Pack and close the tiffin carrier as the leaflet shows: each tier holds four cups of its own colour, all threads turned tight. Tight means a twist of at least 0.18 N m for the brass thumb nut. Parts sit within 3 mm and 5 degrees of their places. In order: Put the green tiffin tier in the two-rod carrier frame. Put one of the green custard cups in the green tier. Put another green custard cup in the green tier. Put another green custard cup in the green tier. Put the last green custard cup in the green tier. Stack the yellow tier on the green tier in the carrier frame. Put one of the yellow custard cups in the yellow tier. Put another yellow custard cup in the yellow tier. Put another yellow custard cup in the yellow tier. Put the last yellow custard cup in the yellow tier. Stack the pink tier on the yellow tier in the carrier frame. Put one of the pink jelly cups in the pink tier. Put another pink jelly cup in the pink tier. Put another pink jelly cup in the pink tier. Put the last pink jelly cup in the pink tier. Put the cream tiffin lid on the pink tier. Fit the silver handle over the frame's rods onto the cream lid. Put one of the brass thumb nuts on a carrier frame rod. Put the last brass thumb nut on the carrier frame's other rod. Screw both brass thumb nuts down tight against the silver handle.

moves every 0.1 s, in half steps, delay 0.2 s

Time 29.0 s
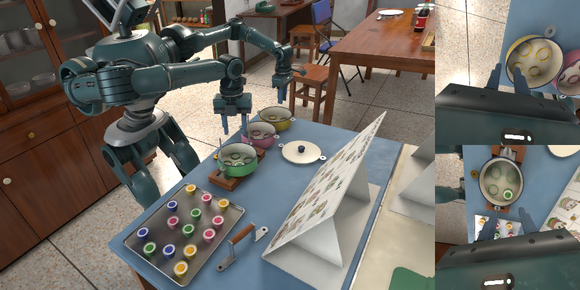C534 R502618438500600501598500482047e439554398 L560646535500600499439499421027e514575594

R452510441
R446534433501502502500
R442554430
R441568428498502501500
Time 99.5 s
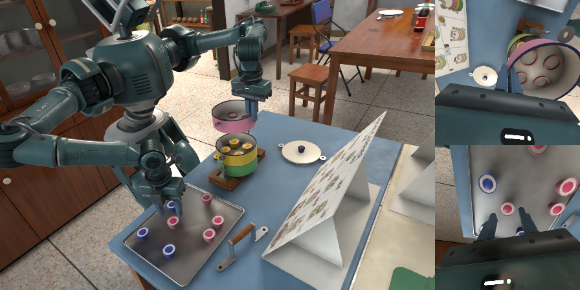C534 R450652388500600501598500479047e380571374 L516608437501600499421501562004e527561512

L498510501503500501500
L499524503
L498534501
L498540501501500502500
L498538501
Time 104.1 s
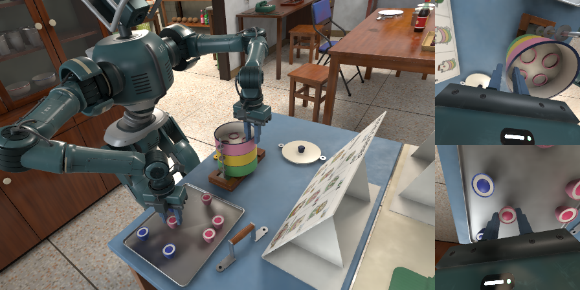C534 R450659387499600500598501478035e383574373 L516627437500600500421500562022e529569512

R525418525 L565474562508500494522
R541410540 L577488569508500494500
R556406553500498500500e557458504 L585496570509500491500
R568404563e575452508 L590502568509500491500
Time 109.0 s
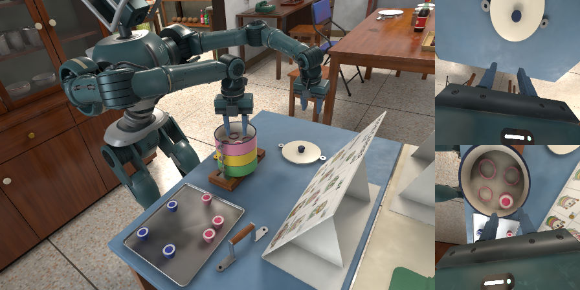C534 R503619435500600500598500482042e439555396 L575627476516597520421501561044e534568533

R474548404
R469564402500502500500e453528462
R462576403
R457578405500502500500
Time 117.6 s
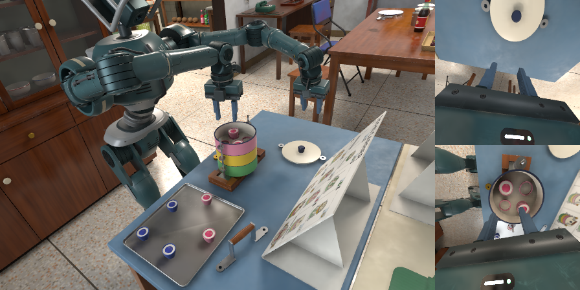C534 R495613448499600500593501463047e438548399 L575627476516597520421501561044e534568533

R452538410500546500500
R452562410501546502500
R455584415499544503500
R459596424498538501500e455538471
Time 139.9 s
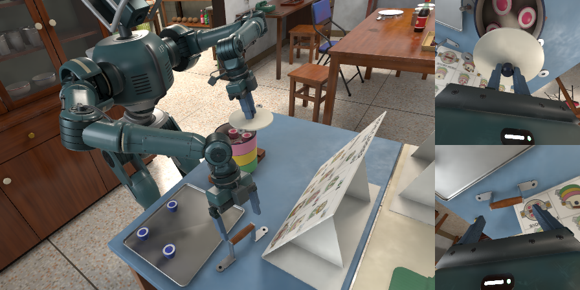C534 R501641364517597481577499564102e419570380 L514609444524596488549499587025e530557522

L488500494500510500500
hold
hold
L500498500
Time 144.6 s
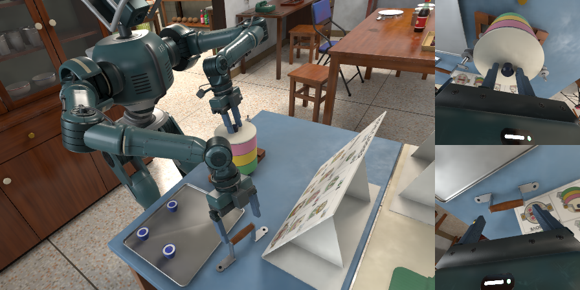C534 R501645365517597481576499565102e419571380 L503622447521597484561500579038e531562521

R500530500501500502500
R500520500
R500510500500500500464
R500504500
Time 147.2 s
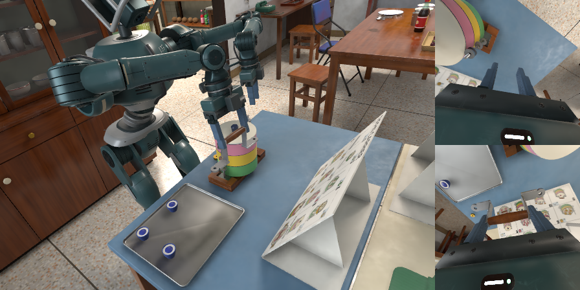C534 R502603407519597482568500573083e422546388 L525617487509600496536501593041e530565565

R505500617500490500500 L536530567503486507500
R504500607502492499500 L527520547503490505500
R504500582502494499500 L517510525
R503500561500494500500 L508504512500498500500
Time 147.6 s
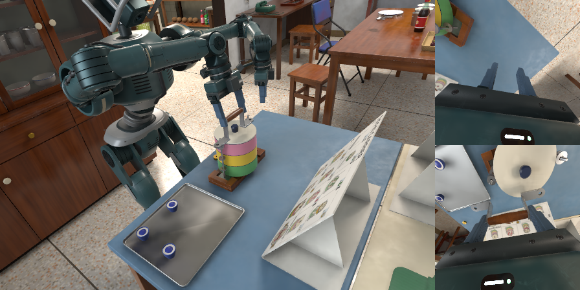C534 R502603434519597484563500577083e432543397 L535626506502600499525501597041e523571582

R501500535 L502502504500498500500
R501500517
hold
hold
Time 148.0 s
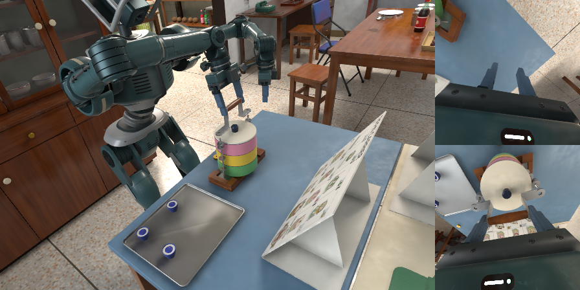C534 R503603448520597485560500580083e439541403 L538627510500600499522501598041e521571584

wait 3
R498502501
R498506501
R499510498
R499510498
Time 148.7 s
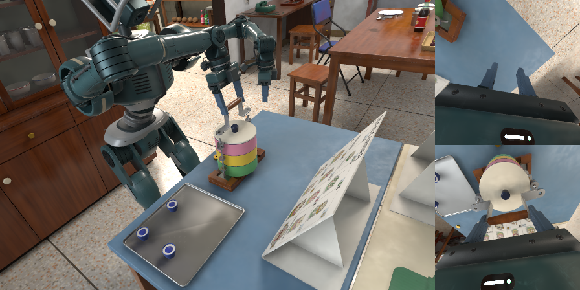C534 R503603449520597485560500580083e439541404 L538627509500600499522501598041e522571584

R500510500502500499500
R500510500
R499510498
R500510500
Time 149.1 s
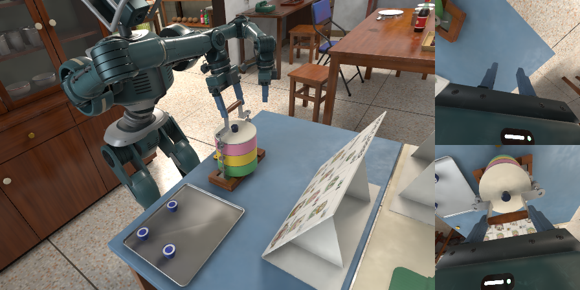C534 R503605449520597486560499580083e439543403 L538627509500600499522501598041e522571584

R500510500
R500510500e499496503
R500510500
R500508500
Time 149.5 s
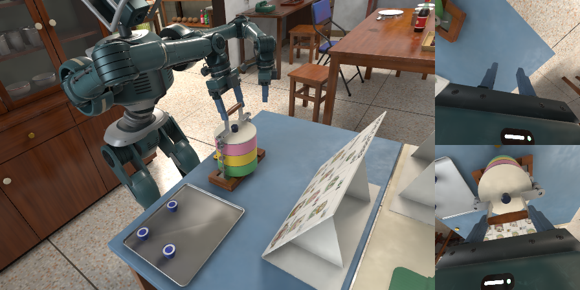C534 R503607449520597486560499580083e439544403 L538627509500600499522501598041e522571584

R500510500
R500510500
R498510501
R498510501
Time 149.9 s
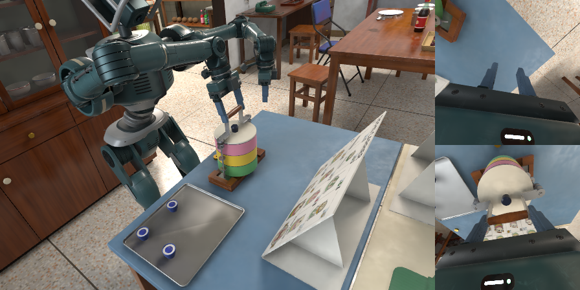C534 R503610448520597486560499580083e440544403 L538627509500600499522501598041e522572584

R500508500
hold
hold
hold
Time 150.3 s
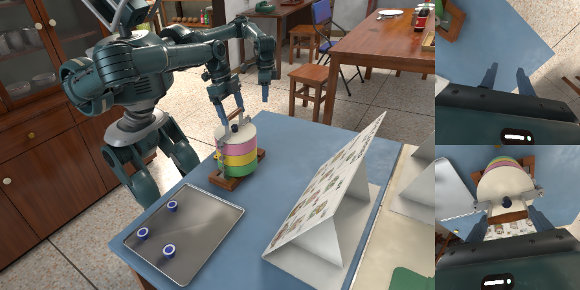C534 R503612448520597486560499580083e440545403 L538627509500600499522501598041e522572584

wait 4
R500500500502500499513
R500500500500500500500
hold
hold
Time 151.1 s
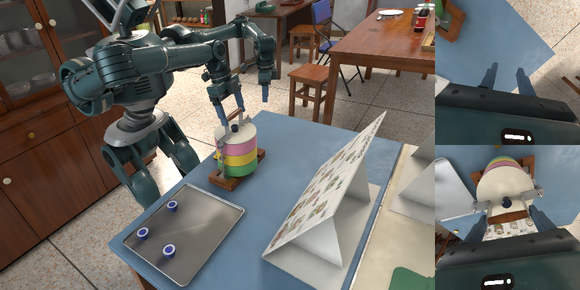C534 R503612449520597486560499580092e440545403 L538627509500600499522501598041e522572584

hold
hold
R500486500 L492496493499500498500
R500472500 L481490483498500496500
R500456500 L460480468498500492500
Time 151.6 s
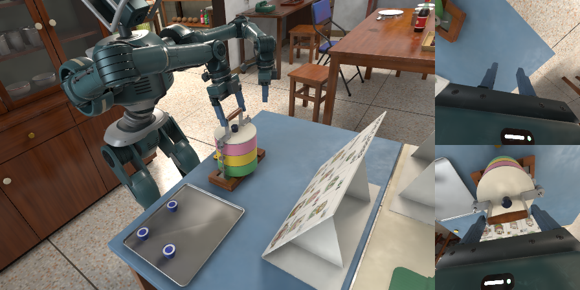C534 R503612449520597486560499580096e440545403 L538627509501600499522501598041e522572584

R499448498 L442470452498500487500
R497460490 L426460438498500486500
R497482475500502500500 L415454430497500484500
R496502449499504498500 L411458425496500482500e534456400
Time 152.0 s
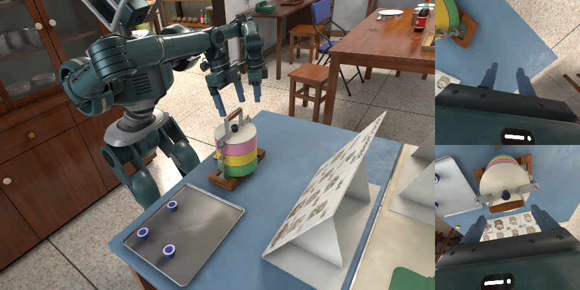C534 R503602448520597485560499580096e438541403 L527622501508600498522500598041e524570580

R491520425499504498460 L410464423496500482500
R487534404499506498460 L408474424496500482500
R487544389496508497460 L408486424497500484500
R486552383496508497460e447530450 L414492426495500485500
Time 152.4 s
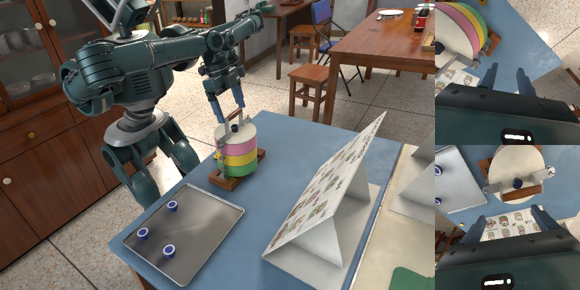C534 R501604435521597485563499578091e433542397 L507613484522597495522500598041e532561557

R485558381496506497462e447534454 L419498432495500485500
R485562381496506497500e450538460 L435510447496500487500
R485564381496508497500e452540465 L453526462498500492500
R487562380496508497500e457540470 L474550477498500496500
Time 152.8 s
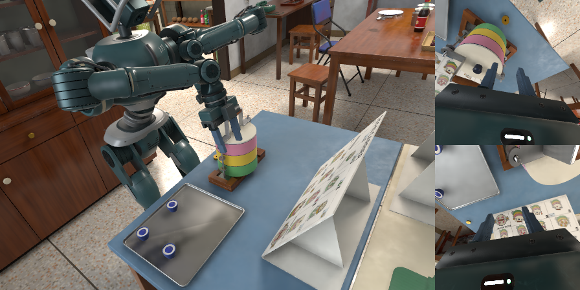C534 R498616409522596481567499575055e422549386 L489612469534594492522500598041e530554524

R485564381496508497500e464540475 L486574489
R485566381496508497500e468542480 L494592496
R485564381496508497500e475538485 L500602500
R484564379496508497500 L500604500
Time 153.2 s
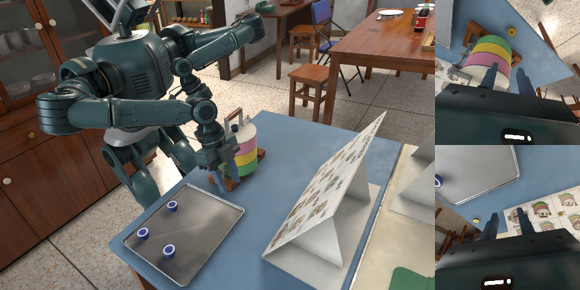C534 R495630383522595478571500570040e412558379 L483625464537593491522500598041e526558510

R484562379496508497500 L498598501
R485558381496508497500 L498580501499502498500
R488552382496508497500 L500560500
R488542386496506497500 L501536502500500500500
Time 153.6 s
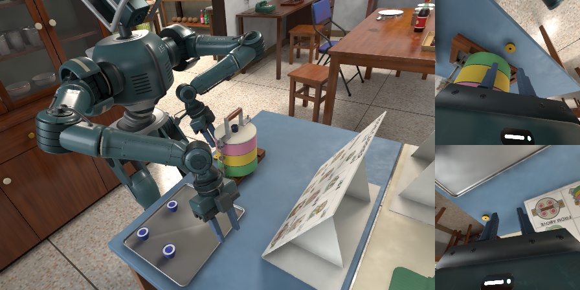C534 R492644356522594475575500566040e409568377 L483647464537593491522501598041e526571506

R488534395496506497500 L500516500
R492524418498506496500 L498504501
R497516442499504498500
R500508467
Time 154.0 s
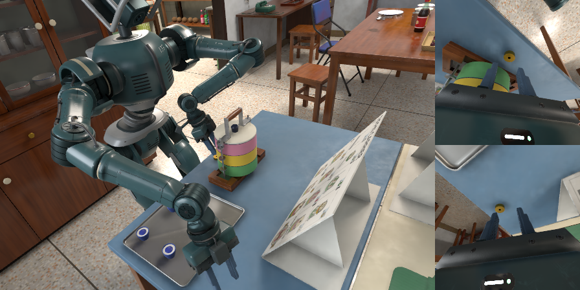C534 R489654332522593472578500562040e412577377 L483654464537592491522501597041e525577504

R502504486
R503500496
hold
hold
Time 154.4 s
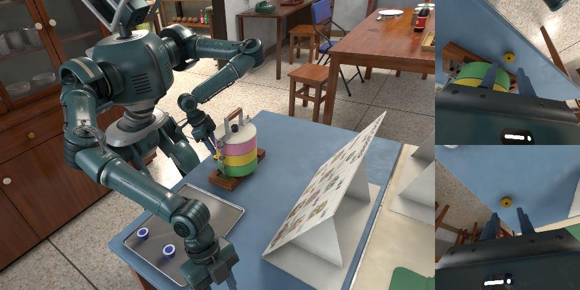C534 R489655325523593471579500561040e416581379 L483654464537592491522501597041e525577504

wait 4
L502502499
hold
hold
hold
R500504500499502498500 L500502500
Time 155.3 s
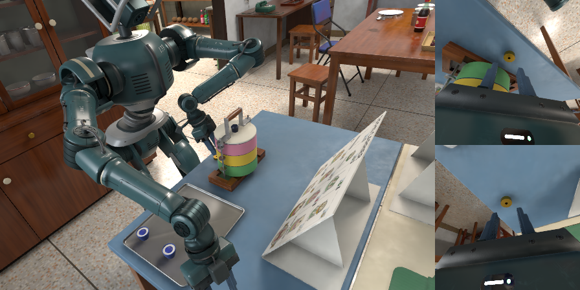C534 R489655325523593471579500561040e416581379 L483654464537592491522501597041e525577504

R502508499 L500508500
R500520500 L500520500
R500528500 L500528500
R500532500 L500532500
R502530499 L500530500
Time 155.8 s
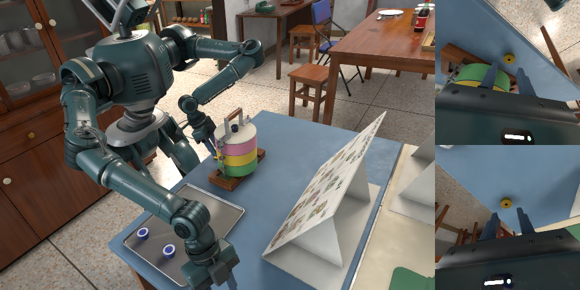C534 R489657325523593471580499561040e416583380 L483656464537592491522501597041e525578504

R501524502 L500522500
R500512500500500500476 L500512500501500502475
hold
L500502500
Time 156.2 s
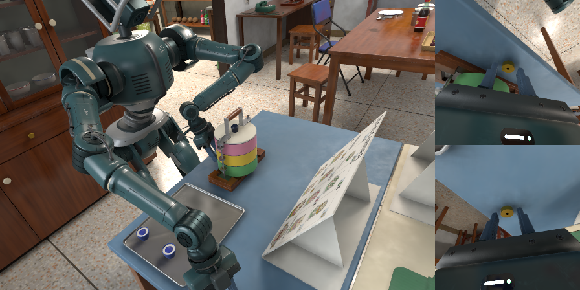C534 R489664325523593471580499561040e418587381 L483662464537592491522501597041e524582503

R500500500
hold
hold
hold
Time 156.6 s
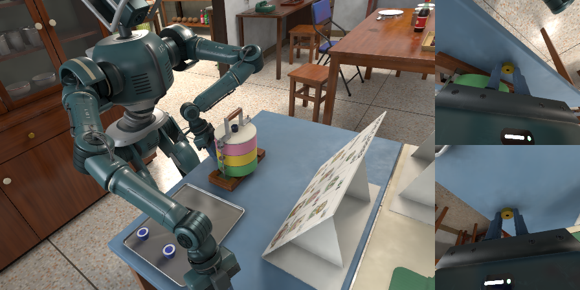C534 R489664325523593471580499561024e418587381 L483663464536593491522500597025e524582504

hold
R500496500 L500488500
R500492500 L500470500
R499484498 L500442500
R500476500 L500416500
R499464503 L499398498e505432511
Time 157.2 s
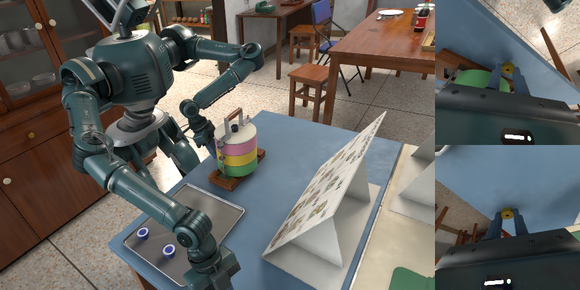C534 R489663325523593471580499561024e418586381 L483658464536593491523500597024e524580504

R500452509 L500388500e506424517
R501442526 L500384500500500500500
R502436546 L500384500500498500500
R501432571 L504384500500492500500
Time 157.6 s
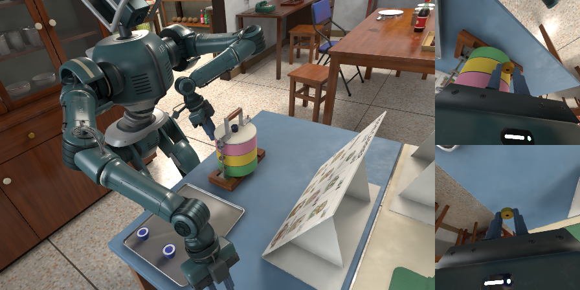C534 R489654327523593471580499561024e415581379 L483635464536593491523501597024e526567507

R502430592e467436491 L509386500500482500500
R503428607501502502500 L514396502502462499500e482424518
R502428616 L520412506502444499500e474414519
R503428618 L525438506500430500500e471424518
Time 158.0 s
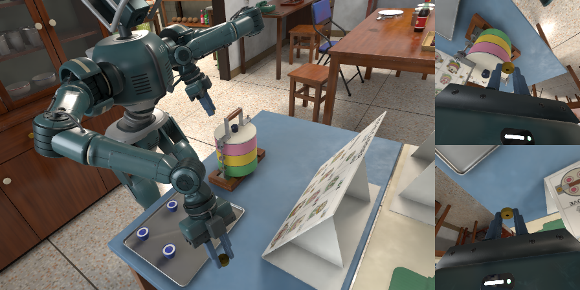C534 R489639344523593470580500561024e407569376 L484610465537593495512501599024e525552512

R503428618 L529464506500420500500e478452510
R503428618 L531484505500414500500e487480502
R504430620 L529496504500412500500e496494500
R504434620 L529500504500412500500
